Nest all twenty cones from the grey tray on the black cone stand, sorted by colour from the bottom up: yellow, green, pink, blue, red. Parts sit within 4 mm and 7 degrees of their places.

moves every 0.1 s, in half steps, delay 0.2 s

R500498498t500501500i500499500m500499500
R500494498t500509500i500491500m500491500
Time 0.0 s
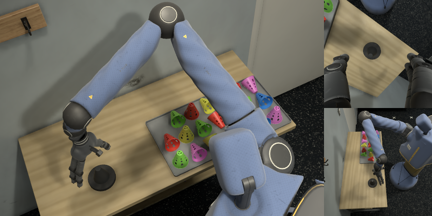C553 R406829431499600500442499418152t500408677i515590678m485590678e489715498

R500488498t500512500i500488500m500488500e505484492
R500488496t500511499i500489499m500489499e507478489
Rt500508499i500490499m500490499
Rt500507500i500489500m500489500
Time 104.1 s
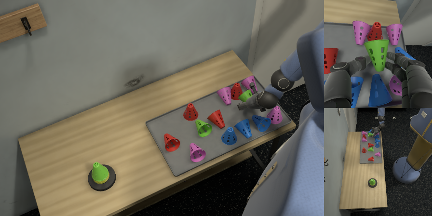C553 R575866527489581558594490533039t500469676i515531678m485529678e660718524

hold
hold
hold
R477488488
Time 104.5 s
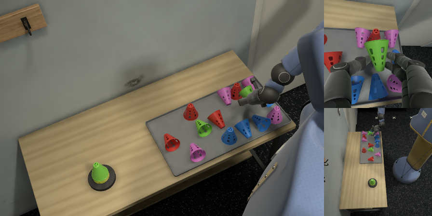C553 R575861527489581558594490532038t500469676i515531678m485529678e665714523

R454480477
R446480474494502499500e449514523
R448482476488504499500e443512524
R450482479486506499500e439512524
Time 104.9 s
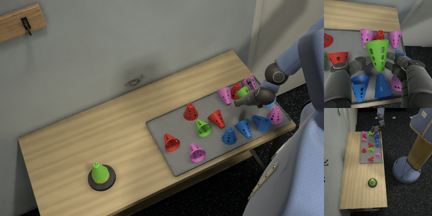C553 R569859524488581558594490533038t500469676i515531678m485529678e661715524

R446482476484508500500e435512521
R431480471478512500500e419512528
R411474462470514499500e402508530
R400474459464516496500
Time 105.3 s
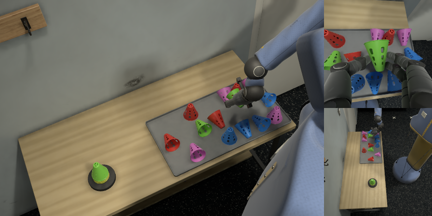C553 R558856519490587548595495530038t500470676i515531678m485529678e649718529

R396474459464516496500
R396476457464516498500
R398478457464516500500
R398478455462516500500
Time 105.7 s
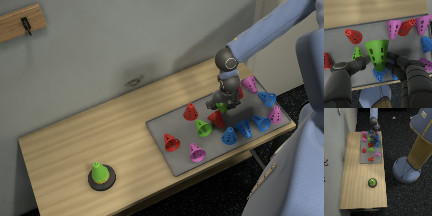C553 R537851510494596526598500520038t500470676i515531678m485529678e628719535

R396478457462514500500e429498509
R396480457464514500500
R396482457464514500500
R398484455462514502500
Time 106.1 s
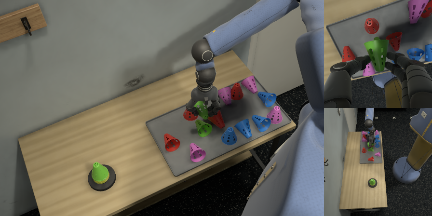C553 R518848501496600504599503510038t500470676i515531678m485529678e612720537

R398482457464514502500
R398484457464516502500
R398486455464516502500i500492498e434522493
R400488455464514502500
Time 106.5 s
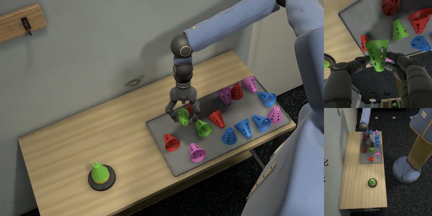C553 R493844490495597475600504497038t500470676i515531678m485529678e597723537

R398486457464514502500
R398488457464516502500
R400490457463516504500
R400492455465516504500
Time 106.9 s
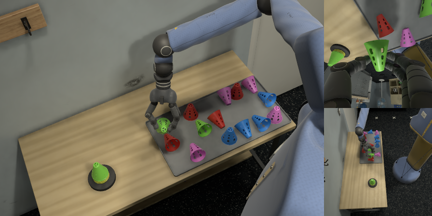C553 R471841480492587451599501486038t500469676i515531678m485529678e582728534

R398492453466516502500
R398494455464516502500
R400496455464516502500
R400496455466516502500
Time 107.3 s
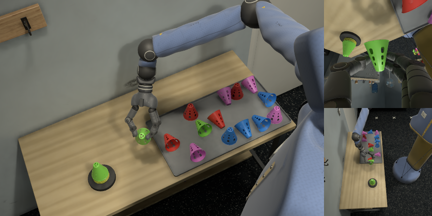C553 R449839470485571431597497475038t500469676i515531678m485529678e569738529

R400500453466516502500
R400502453464516502500
R400506453465516504500
R404512454468516503500
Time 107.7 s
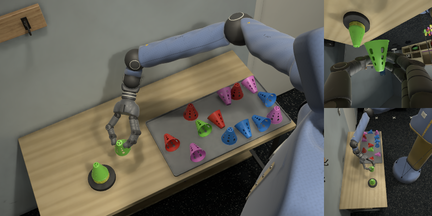C553 R430839462478553418594490468038t500469676i515531678m485529678e554750520

R408516456472514501500
R429516464484510502500
R451514473
R477508488
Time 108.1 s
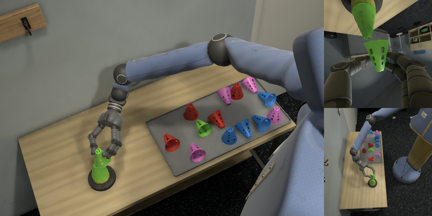C553 R408841451469531410591481462038t500469676i515531678m485529678e538762506

R493500493500502500500
hold
hold
R500520500
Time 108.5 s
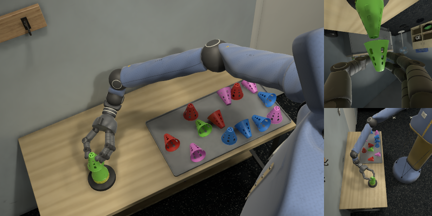C553 R403843449467529410590481461038t500469676i515531678m485529678e532764501

R500544504
R498562502
R498566500
R500558496
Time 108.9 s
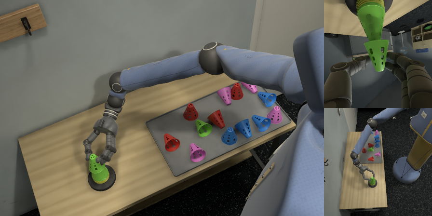C553 R403849450467529410590481461038t500469676i515531678m485529678e530765499

R502542498
R502532496
R502526498
R502514496
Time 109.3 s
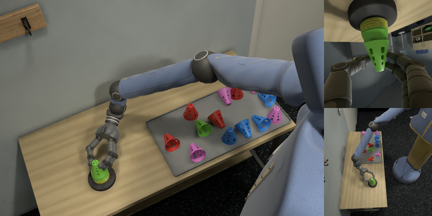C553 R402861450467529410590481461038t500469676i515531678m485529678e523768492

hold
hold
hold
hold
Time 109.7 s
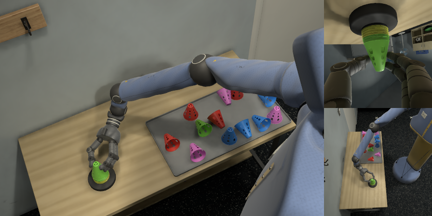C553 R403864450467529410590481461039t500469676i515531678m485529678e521769489

Rt500506499i500494499m500495499
Rt500502500i500498500m500498500
Rt500499500i500501500m500501500
Rt500498500i500502500m500502500
Rt500497500i500503500m500504500
Rt500496500i500504500m500504500
Rt500493500i500506500m500508500
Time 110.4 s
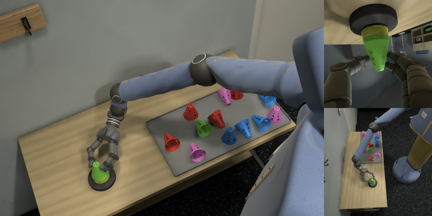C553 R402864450467529410590481461043t500467677i515533678m485531678e521769489

hold
hold
hold
Ri500501500m500501500
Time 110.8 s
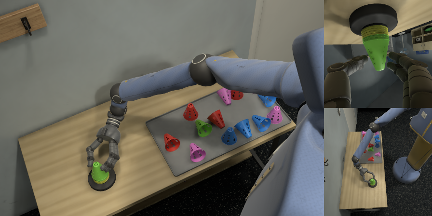C553 R402864450467529410590481461053t500461677i515537678m485536678e521769489

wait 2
R513478507t500503500i500498500m500498500
R528462521t500506499i500496499m500496499
R547458531503508490500t500503500i500498500m500498500
R561464533504516480500t500499500
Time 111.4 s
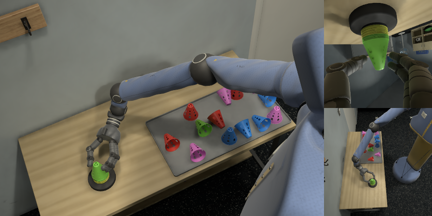C553 R403863451467529410590481461057t500460677i515539678m485539678e523768491

R565470533505520474500
R558478524505522472500
R552482522505524472500
R552484522505524470500
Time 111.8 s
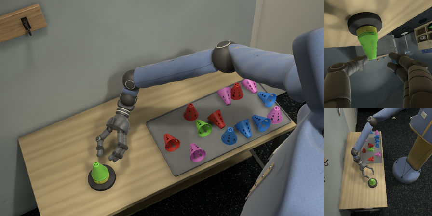C553 R414856459462537415583472451053t500462677i515538678m485537678e546769506

R554486524505524470500
R554488524505522472500
R554490524505522472500
R552490522505524470500
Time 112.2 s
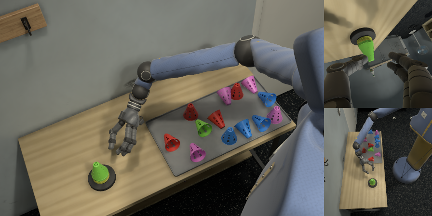C553 R425853464457549424565458436054t500461677i515538678m485537678e567771513

R554492520505524470500
R554492520505522470500
R554492522505522470500
R554492522505522470500
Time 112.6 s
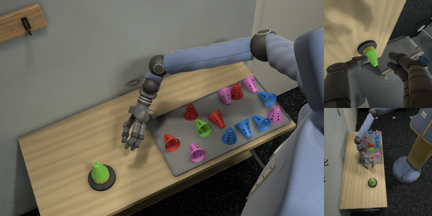C553 R437852470456561435542450424054t500461677i515538678m485537678e581769517

R554494522507522471500
R552494520507522471500
R552494520505522470500
R554496522505522470500
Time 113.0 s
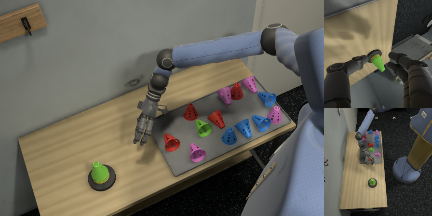C553 R448851476460573445517447417054t500461677i515538678m485537678e590766521

R552496522507524471500
R552496520507524471500
R552496520505522468500
R552498522505522468500
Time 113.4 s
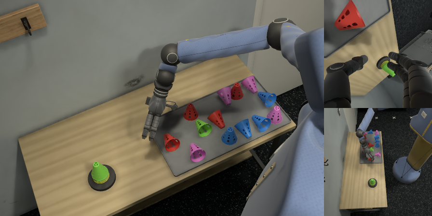C553 R460851481467583455490449414054t500461677i515538678m485537678e595762523

R550500519507522469500
R550500519507522471500e488468515
R552498522505522470500e481444524
R552498522505522468500e477436526
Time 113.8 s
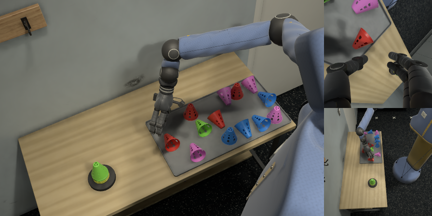C553 R470851486478590462468457416054t500461677i515538678m485537678e596758525

R552500520505522468500e472442521
R550502519505522468500e470442519
R550502521507524469500e466444517
R550504521507524469500e464444514
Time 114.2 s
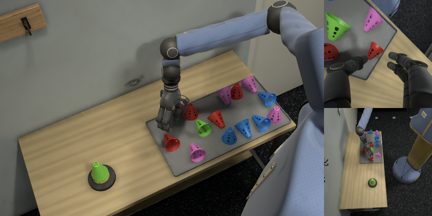C553 R483852492494595469443471423054t500461677i515538678m485537678e592746530

R552504520505522470500e461446512
R550504521505522470500e459448510
R550506521505522468500e453456505
R550508521505522468500e451458503
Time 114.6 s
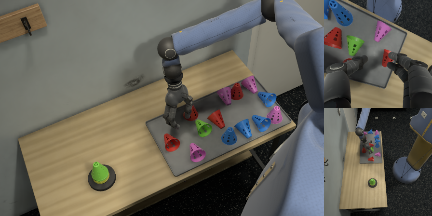C553 R494854497510596473426489434054t500461677i515538678m485537678e586734533

R554512524507522471500e456460501
R554516524507520473500e460462500
R550518521504514482500e474470501
R539518516e488476503
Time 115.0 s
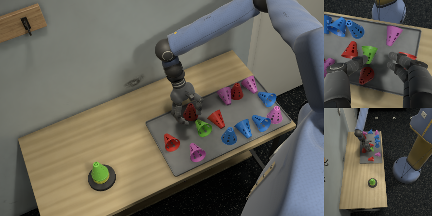C553 R506857503526593474415509448054t500461677i515538678m485537678e578724534

R523510509e494488501
hold
hold
hold
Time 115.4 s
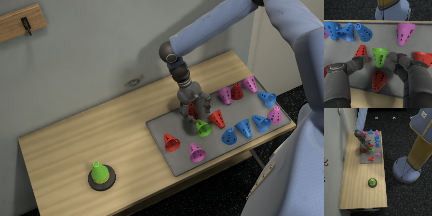C553 R514861507531591474413516453054t500461677i515538678m485537678e575718535

R500516500
R500536502500502498500
R500552500
R500560498
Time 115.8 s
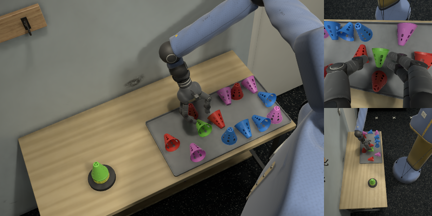C553 R514862507531591474413516453054t500461677i515538678m485537678e575719535

R500556496502500502500
R502544496
R502534498e487522493
R502528498e483516494
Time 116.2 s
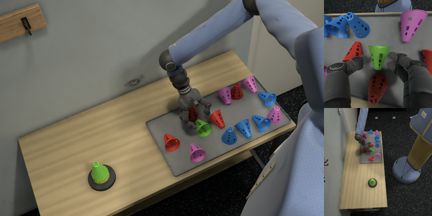C553 R514873508532591473413517454054t500461677i515538678m485537678e571727532

R500514498e490512495
Re496508498
hold
hold
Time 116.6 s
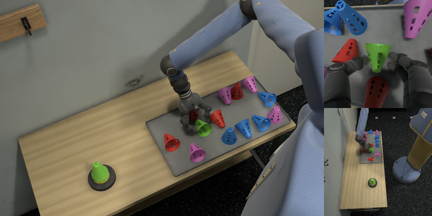C553 R514881508532591474413517454054t500461677i515538678m485537678e569730531

hold
hold
hold
Rt500504500i500496500m500496500
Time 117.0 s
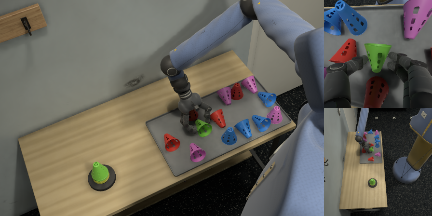C553 R514881508531591474413517454054t500461677i515538678m485537678e569730531

Rt500505500i500495500m500495500
Rt500505500i500495500m500495500
Rt500499500i500500499m500495500
Rt500499500i500501500m500495500
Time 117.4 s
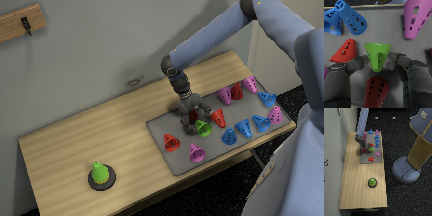C553 R514881508531591474413517454048t500464677i515535678m485534678e569730531

Rm500495500
Rm500495500
Rm500495500
Rm500495500
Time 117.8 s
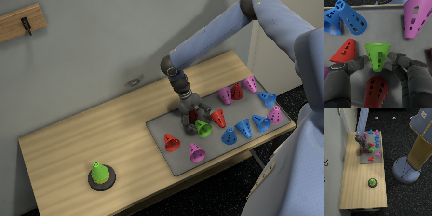C553 R514881508531591474413517454046t500463677i515536678m485528678e569730531

Rm500495500
Rm500495500
Rt500503499i500498499m500498499
Rt500508498i500495499m500497498
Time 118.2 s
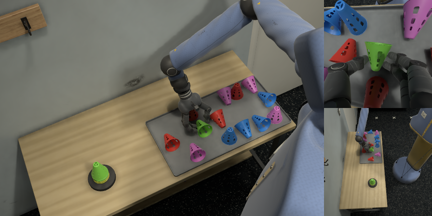C553 R514881508531591474413517454044t500463677i515536678m485524678e569730531

Rt500511497i500492498m500494497
R500494498m500493498
R500476498t500509498i500493499m500492498
R500454498i500493499
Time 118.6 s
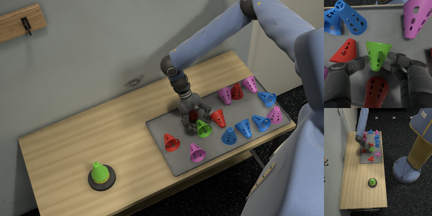C553 R514881508531591474413517454040t500466676i515534678m485523678e569730531

R498428498
R500414496
R500420498e511456511
R502440498
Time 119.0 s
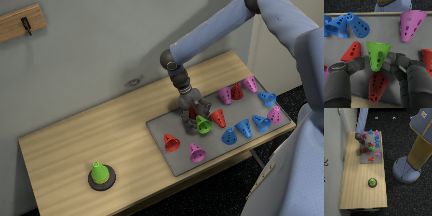C553 R514872508531592474413517454039t500466676i515533678m485522678e572725533

R500466498
hold
hold
hold
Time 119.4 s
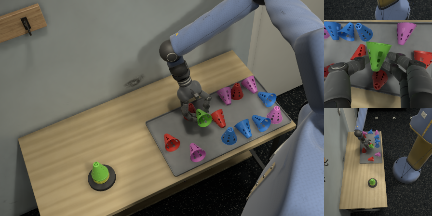C553 R514859508531592474413516454039t500466676i515533678m485522678e576717535

R500496496
hold
hold
R500496496
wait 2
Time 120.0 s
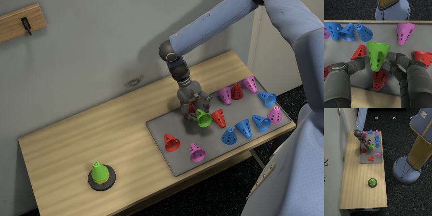C553 R514859507531591474413517454039t500467676i515533678m485522678e575718535

R479486488
R458474475502498502500
R440468463507494511500
R436468459514488522500
R438470459517484528500i500493499m500493498
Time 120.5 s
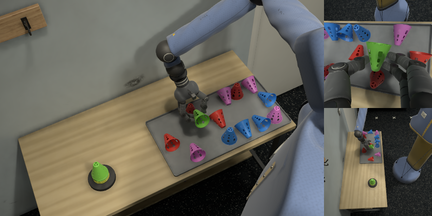C553 R510857505531592474413516454038t500467676i515533678m485522678e572717535

R442474462519484530500e506486503
R444478464519484530500e506486503
R442480464519484532500e508490503
R442480464519484532500
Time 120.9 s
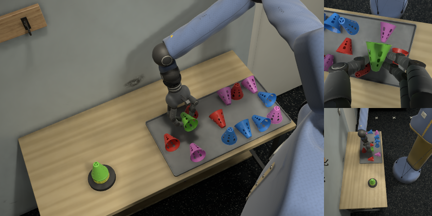C553 R498852498518597486415508447038t500466676i515533678m485522678e572714535

R442480462519484532500
R444482462519484530500
R445484464519484530500
R444484464519484532500e502512498
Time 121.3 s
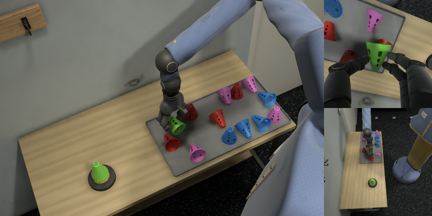C553 R483848490494600502423496436038t500466676i515532678m485522678e572712535

R442484462519484532500e502514500
R444486462519484532500e502520498
R442490462519482532500
R442488464519482532500
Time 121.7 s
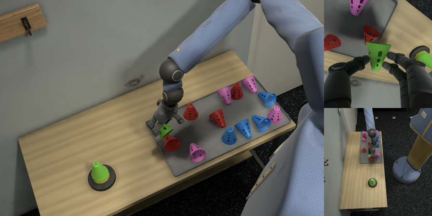C553 R470845483471595513432490427038t500466676i515532678m485522678e569714534

R442488464519482532500
R444490464519484532500e510534497
R444490464519484532500e509536495
R445490464517484532500e523556492
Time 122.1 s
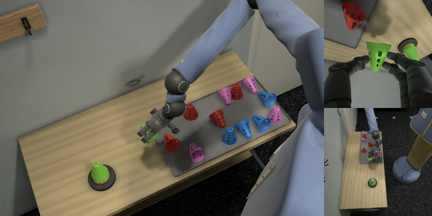C553 R456842475450584520445487417038t500466676i515532678m485522678e568721533

R447492466517484530500e529574489
R451494469517484530500e528580485
R451494471517484530500e516582480
R447496470517484532500e497576476
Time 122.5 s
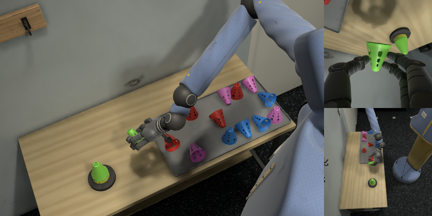C553 R444840468431569523457487410038t500466676i515532678m485522678e570731531

R443498468519484532500e469564471
R441498466520482534500e451558465
R439498465520482534500e446556462
R439500467520484534500e446558458
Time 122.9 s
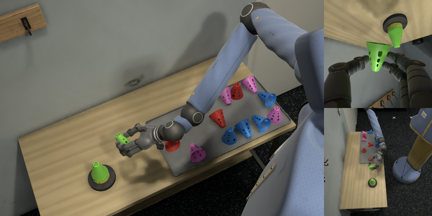C553 R432839462417551521470491405038t500466676i515532678m485522678e568746526

R439502467520484534500e447560454
R439508465520484534500e445560450
R436512463519484532500e443558446
R441514466515488526500e449552448
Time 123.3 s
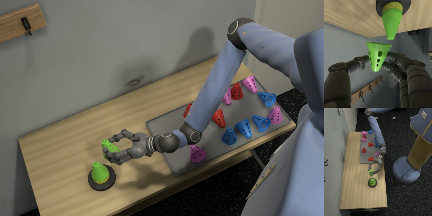C553 R419838455405528516483499401038t500466676i515532678m485522678e556756518

R451518471510494515500i500493498e458540457
R466516478e471526471
R483506488
hold
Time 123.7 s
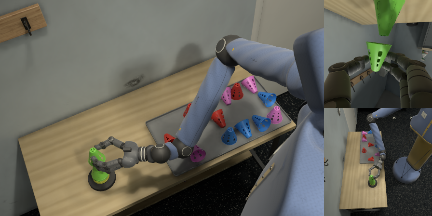C553 R406841448401510509492507401038t500466676i515532678m485522678e545766508

hold
R502498498
hold
hold
